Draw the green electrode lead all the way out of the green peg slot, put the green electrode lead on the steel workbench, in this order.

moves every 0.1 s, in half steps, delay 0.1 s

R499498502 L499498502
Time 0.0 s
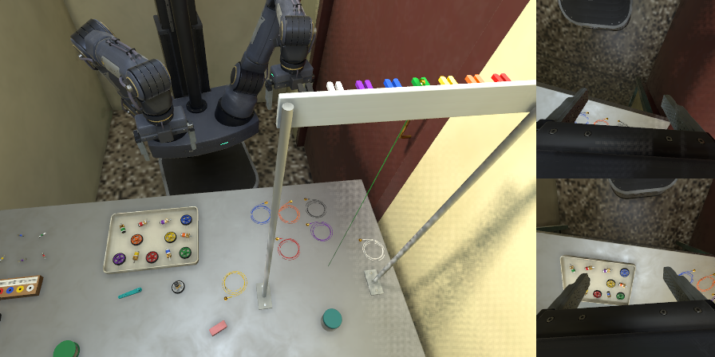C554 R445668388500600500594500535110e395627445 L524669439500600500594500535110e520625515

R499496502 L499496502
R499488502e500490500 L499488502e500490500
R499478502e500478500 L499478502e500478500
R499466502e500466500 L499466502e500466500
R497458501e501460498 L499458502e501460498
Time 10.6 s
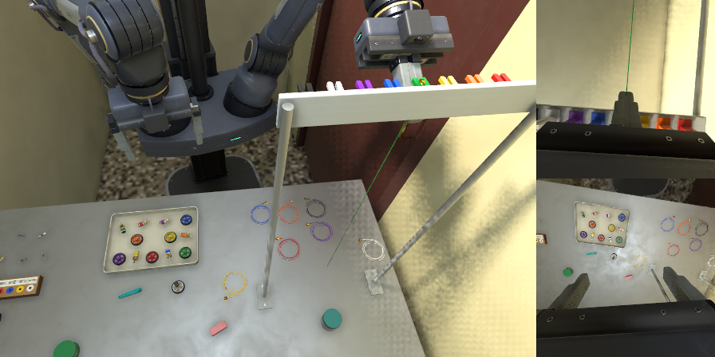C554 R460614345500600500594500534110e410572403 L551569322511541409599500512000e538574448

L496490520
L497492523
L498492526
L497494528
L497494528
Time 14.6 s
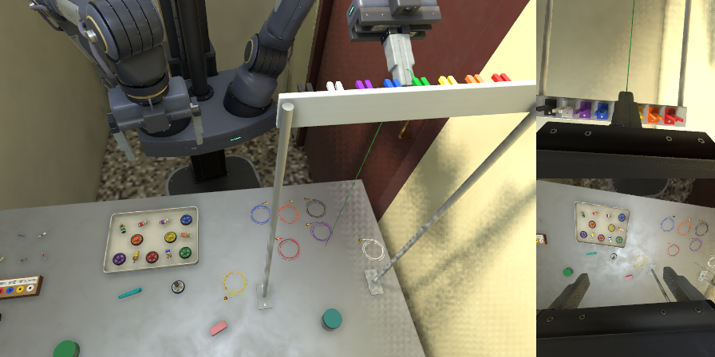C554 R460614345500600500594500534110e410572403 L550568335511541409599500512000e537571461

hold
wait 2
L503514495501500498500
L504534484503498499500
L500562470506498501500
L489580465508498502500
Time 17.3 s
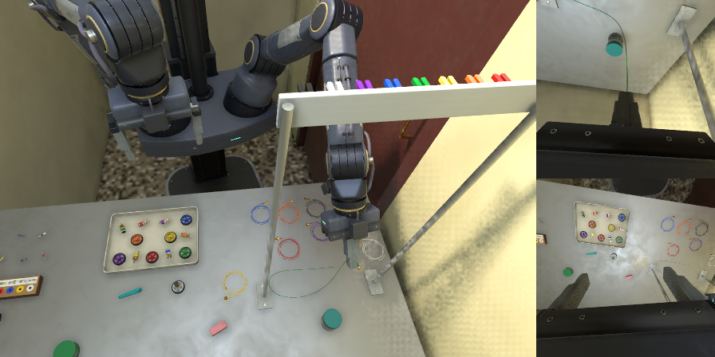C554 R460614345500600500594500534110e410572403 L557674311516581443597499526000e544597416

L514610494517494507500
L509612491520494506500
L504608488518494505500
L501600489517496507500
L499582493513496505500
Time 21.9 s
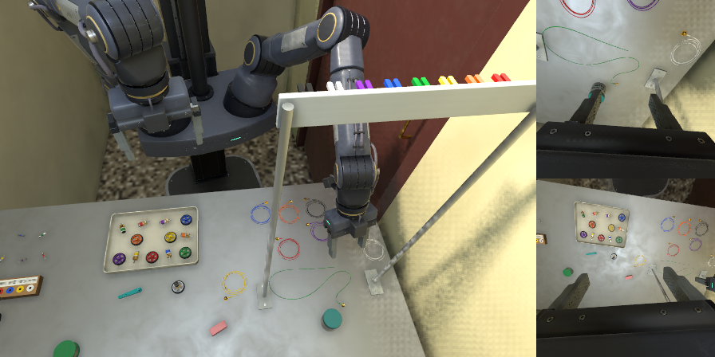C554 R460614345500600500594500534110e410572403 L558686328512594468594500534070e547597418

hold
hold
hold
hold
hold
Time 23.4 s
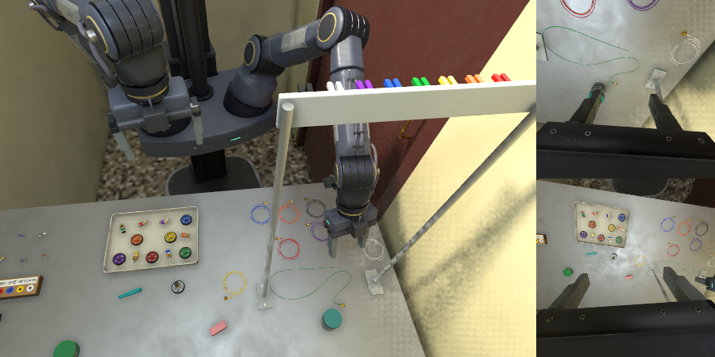C554 R460614345500600500594500534110e410572403 L558686328512594468594500534070e547597418

hold
hold
hold
hold
hold
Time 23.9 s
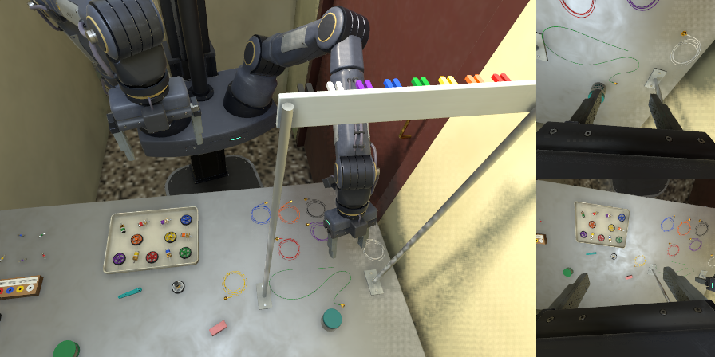C554 R460614345500600500594500534110e410572403 L558686328512594468594500534070e547597418

hold
hold
hold
hold
hold
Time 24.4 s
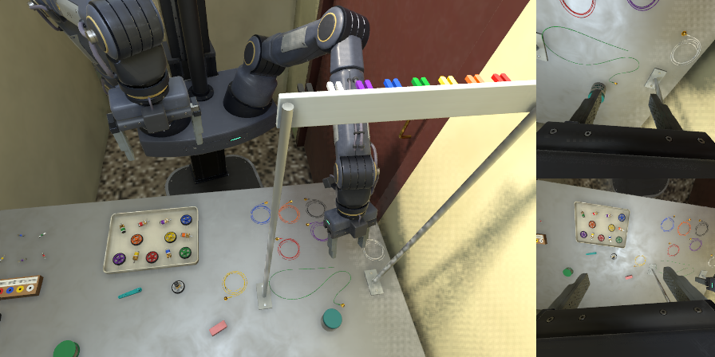C554 R460614345500600500594500534110e410572403 L558686328512594468594500534070e547597418

done
